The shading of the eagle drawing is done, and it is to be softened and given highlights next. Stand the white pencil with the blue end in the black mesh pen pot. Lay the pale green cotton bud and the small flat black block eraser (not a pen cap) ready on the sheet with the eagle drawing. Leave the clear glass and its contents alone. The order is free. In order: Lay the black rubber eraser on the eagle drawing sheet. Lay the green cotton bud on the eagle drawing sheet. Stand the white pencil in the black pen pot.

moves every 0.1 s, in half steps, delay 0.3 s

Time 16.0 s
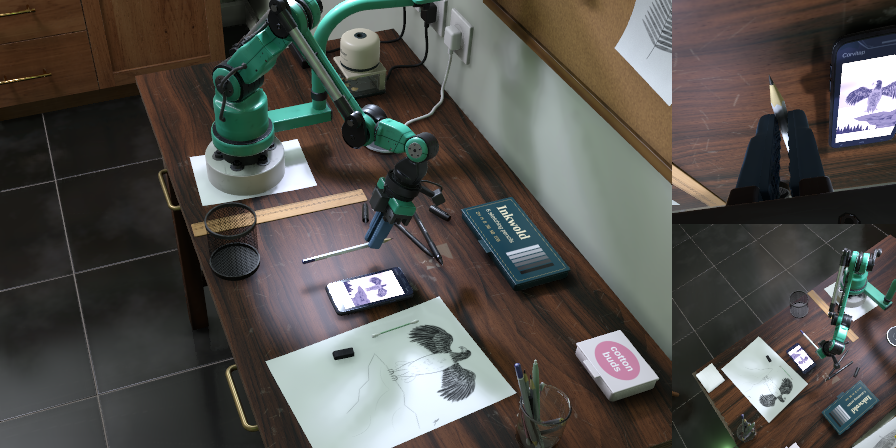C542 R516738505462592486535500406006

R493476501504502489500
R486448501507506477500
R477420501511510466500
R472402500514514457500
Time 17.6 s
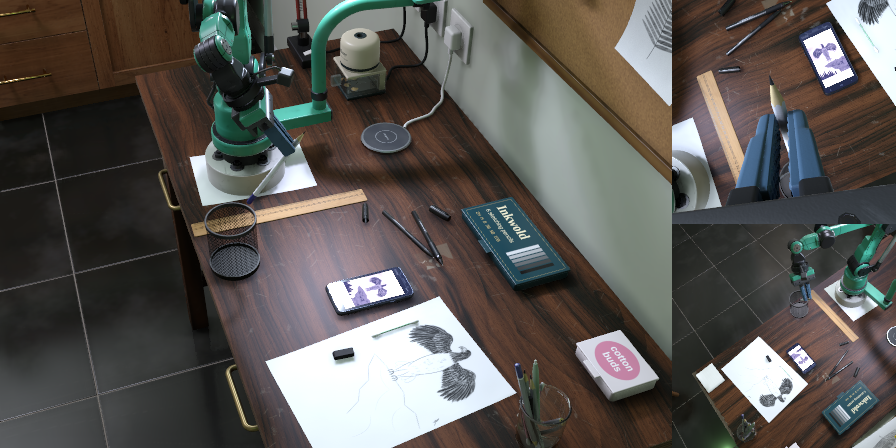C542 R480692503558582504507500400006

hold
hold
R493526501
R484556500
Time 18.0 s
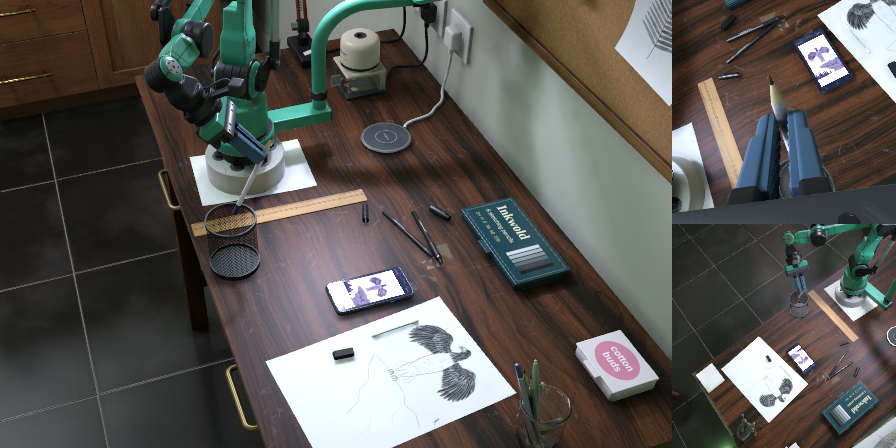C542 R474695502566575503504500400006

R476582499
R472596500
R473588499
R480568498
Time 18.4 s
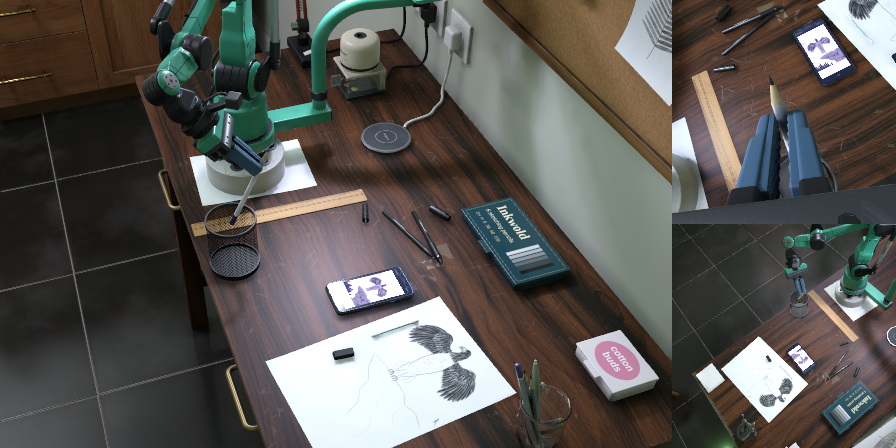C542 R471704502566575503504500400006

R487546500
R493528501501500502521
hold
R499504498
